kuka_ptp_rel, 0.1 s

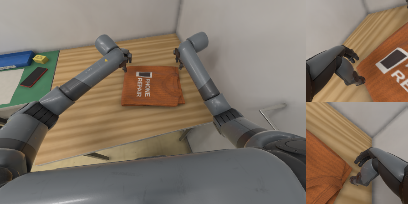R joints 28 21 -14 90 15 -78 23, 666 -229 54, -4 1 -100, 100 -1 -4, 45, tips 17 16 124, 26 77 125, 6 77 125, -15 78 121. L joints 44 36 -47 91 34 -66 42, 673 90 65, 0 -3 -100, -97 23 -1, 60, tips 17 -8 124, 27 -85 125, 6 -85 125, -16 -85 121. Torso joints 625. Base. Camera 117 -7 563, 50 -5 -86, -10 -99 0

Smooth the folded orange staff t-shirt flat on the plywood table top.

R: PTP_REL {A1 -1.10, A2 0.09, A3 0.03, A4 1.93, A5 -0.80, A6 -0.07, A7 0.41}
R: GRIP(45.2)
L: PTP_REL {A1 -0.40, A2 1.64, A3 0.62, A4 0.91, A5 1.95, A6 1.36, A7 -3.24}
L: GRIP(60.0)
